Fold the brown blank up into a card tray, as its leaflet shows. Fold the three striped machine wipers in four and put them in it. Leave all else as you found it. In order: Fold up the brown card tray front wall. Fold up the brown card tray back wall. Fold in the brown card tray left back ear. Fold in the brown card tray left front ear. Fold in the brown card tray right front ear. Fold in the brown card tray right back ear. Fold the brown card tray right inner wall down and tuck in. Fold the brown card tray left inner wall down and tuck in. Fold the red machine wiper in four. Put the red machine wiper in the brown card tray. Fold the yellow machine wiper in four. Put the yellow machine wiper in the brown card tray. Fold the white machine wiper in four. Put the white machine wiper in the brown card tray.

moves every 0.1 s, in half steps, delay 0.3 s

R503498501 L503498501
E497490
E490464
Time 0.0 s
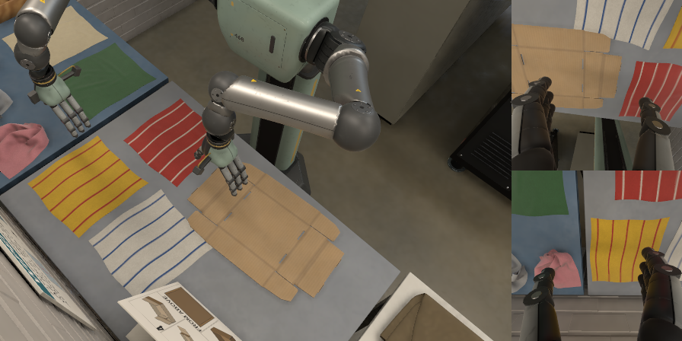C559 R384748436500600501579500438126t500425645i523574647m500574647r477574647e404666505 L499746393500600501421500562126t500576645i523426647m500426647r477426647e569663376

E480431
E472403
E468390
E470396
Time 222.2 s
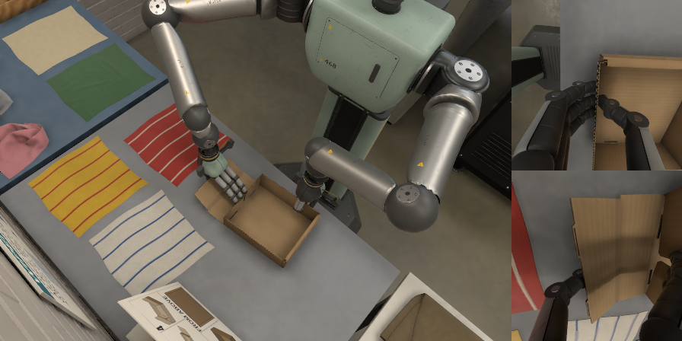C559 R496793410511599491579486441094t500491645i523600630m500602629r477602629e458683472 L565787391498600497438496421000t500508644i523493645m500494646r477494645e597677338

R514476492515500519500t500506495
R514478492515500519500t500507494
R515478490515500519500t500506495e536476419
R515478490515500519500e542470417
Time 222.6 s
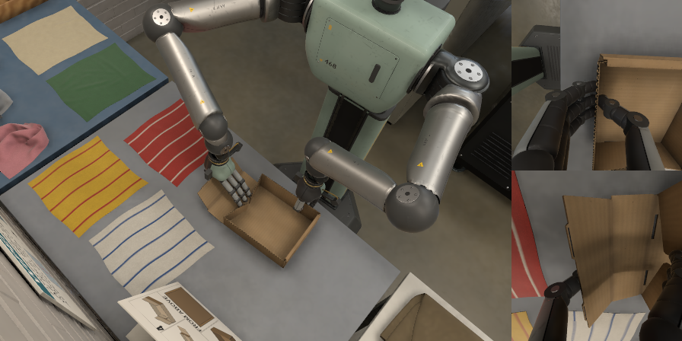C559 R498789408499600501580501440092t500492643i523600630m500602629r477602629e461681460 L565787391498600497438496421000t500508644i523493645m500494646r477494645e597677338

R515478490515500519500t500502500e546464419
R515478490512500516500t500499503e549464429
R517478489511500514500t500496506e546466436
R518480491511500514500t500494507e544474443
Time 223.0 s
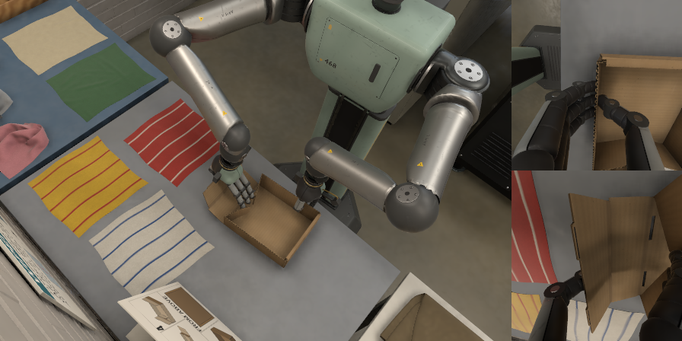C559 R500785406487599510579517441088t500496639i523600630m500602629r477602629e468676444 L565787391498600497438496421000t500508644i523493646m500494646r477494645e596677338

R519480488509500511500t500494506e541478452 Lt500477486i500512494m500513494r500510495
R518484491505500506500t500495503e533478467
R515484490502500503500t500499499e527476476 L503508500
R515484490t500503496e519480482
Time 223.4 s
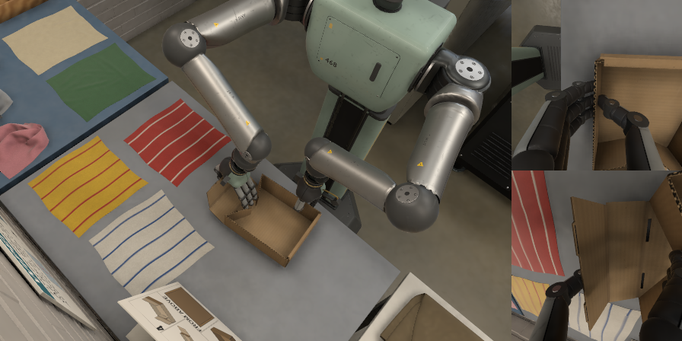C559 R503780404475595519576531443095t500490646i523600630m500602629r477602629e478669430 L565787391498600497438496421000t500508644i523493646m500494646r477494645e596677338

R515486490t500501496e519480485 Lt500479488i500515494m500515493
R514488492t500502496e517482486 L500506500
R510494497t500504496 L500506500
R506496498t500510494 L498508501
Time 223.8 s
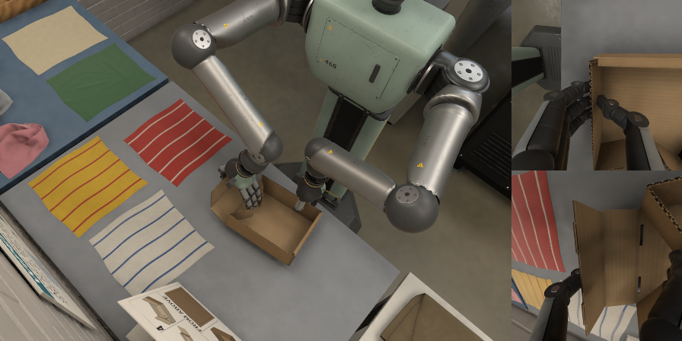C559 R506776401473594520576534444098t500487647i523600630m500602629r477602629e483664425 L565788391498600497438496421000t500507643i523491646m500493646r477494645e596677338

Rt500515492
Rt500519490 L498508501
Rt500521489
Rt500518492
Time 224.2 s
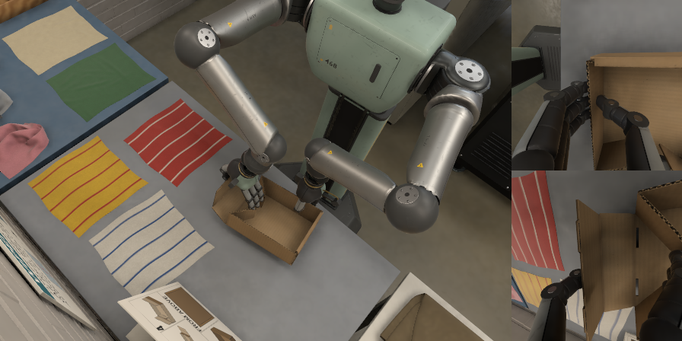C559 R508776401472594520575534444097t500488644i523600630m500602629r477602629e486662423 L565788391498600497439496421000t500507643i523490646m500493646r477494645e596677338

Rt500510497 Lt500480489i500517493m500516493
Rt500498505
Rt500484511
Rt500471513
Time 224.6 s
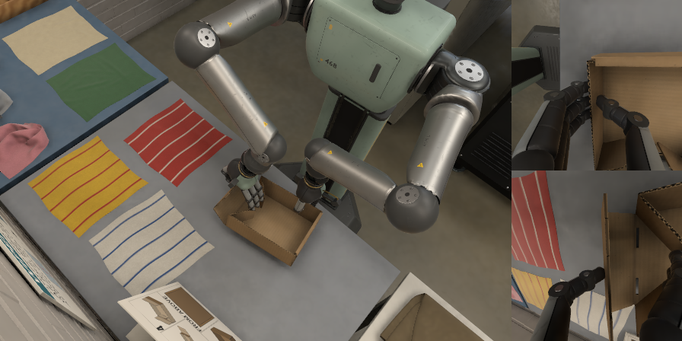C559 R507775401472594520575534444079t500506636i523600630m500602629r477602629e486662423 L565788390498600496438496421000t500507643i523490646m500493646r477494645e597677338

Rt500468510
Rt500475504
Rt500490498
Rt500502496
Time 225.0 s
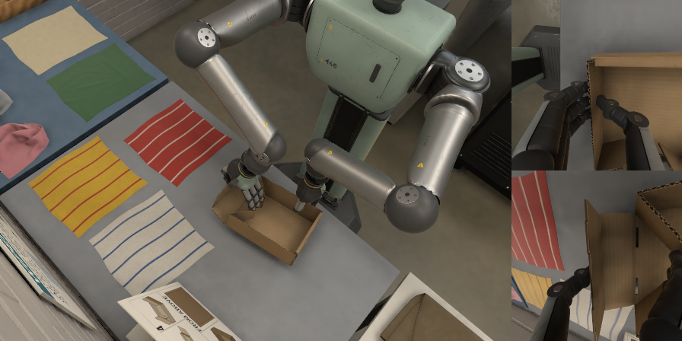C559 R508775400473594520576534444097t500487647i523600630m500602629r477602629e486662423 L565788391498600497439496421000t500507643i523490646m500493646r477494645e597677338

Rt500516495
Rt500519495 Lt500480490i500518492
hold
hold
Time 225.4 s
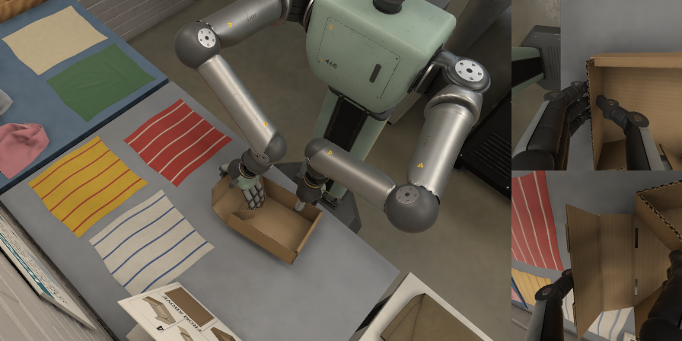C559 R508776400473594520576534444110t500474647i523600630m500602629r477602629e486662423 L565788391498600497438496421000t500507643i523490646m500493646r477494645e596677338

hold
hold
hold
hold
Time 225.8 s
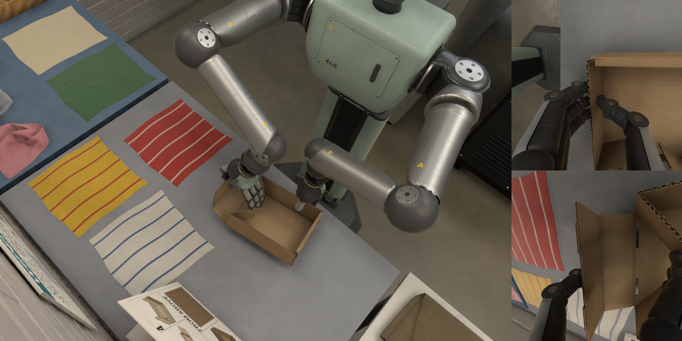C559 R507776401473594520575534444097t500487645i523600630m500602629r477602629e485662423 L565788391498600497438496421000t500507643i523490646m500493646r477494645e596677338

hold
R499506498500498500500
R496514498500494500500
R495520497500492500500t500503499 L500508503
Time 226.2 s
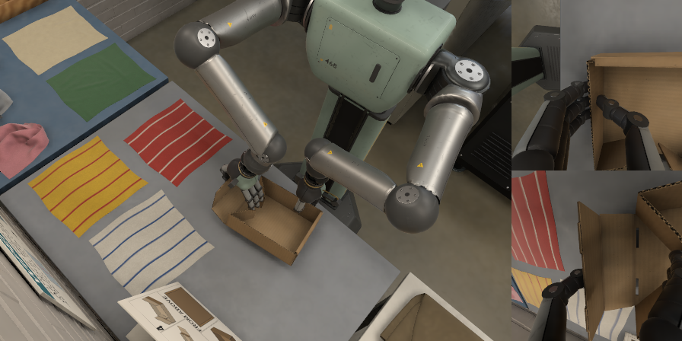C559 R507776401473594520575534444096t500488644i523600630m500602629r477602629e485662423 L565788391498600497439496421000t500507643i523490646m500493646r477494645e596677338

R495522497500492500500
R496524498500492500500
R496524498500494500500
R498526497499496498500
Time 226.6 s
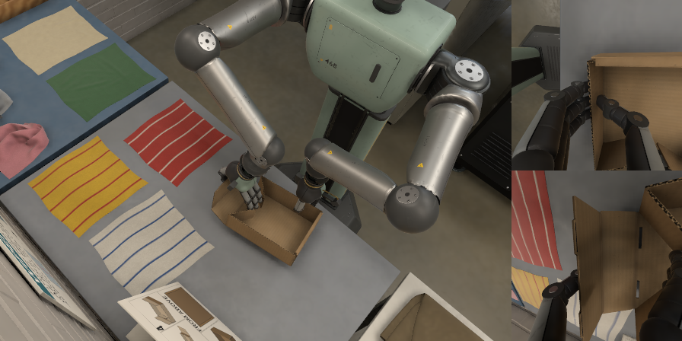C559 R506778400472594520577534447096t500489644i523600630m500602629r477602629e486663423 L565788391498600497439496421000t500507643i523491646m500493646r477494645e596677338

R499526496498498497500
R502526496
R503526498
R504524499499498498500 L502508506t500478487i500514494m500514494
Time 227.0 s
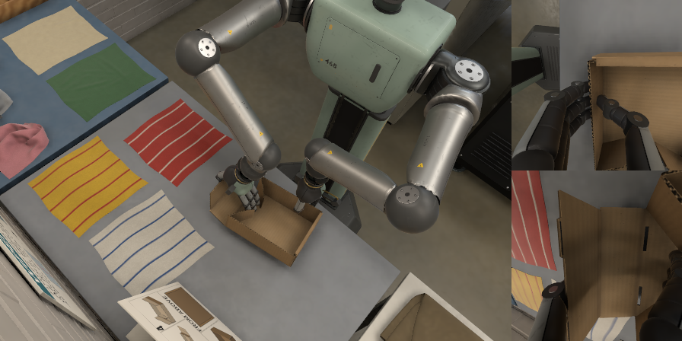C559 R505784399471594518580534450097t500488644i523600630m500602629r477602629e486667422 L565788390498600496439496421000t500507643i523491646m500493646r477495645e597677338

R504522499
R504514502499500498500
hold
L506508511
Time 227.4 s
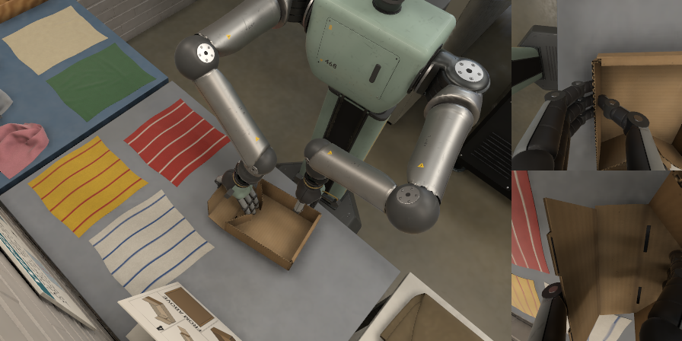C559 R504788399473595517580532450096t500488644i523600630m500602629r477602629e485670422 L564787390498600496439495421000t500508644i523492646m500494646r477496645e597677338

hold
hold
Lt500475485i500515493m500514493r500509496
L502510506t500473484m500515493r500510495
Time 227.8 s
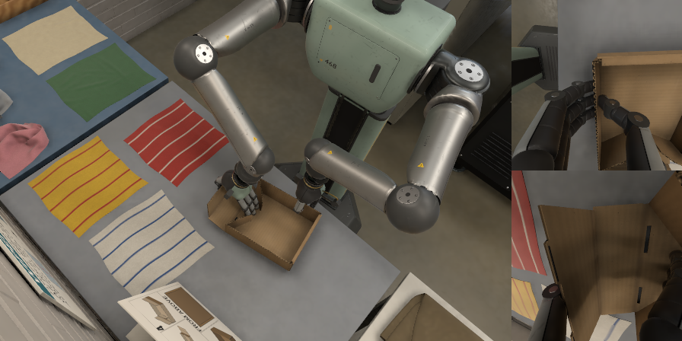C559 R504790399474595516581531450096t500489644i523600630m500602629r477602629e485671423 L565787390498600496439495421000t500509644i523492646m500494646r477496644e597677338

L500510503t500473483i500516493
L497512500r500511495
L498512497
L495512494
Ri500501500 L494512492
Ri500501500
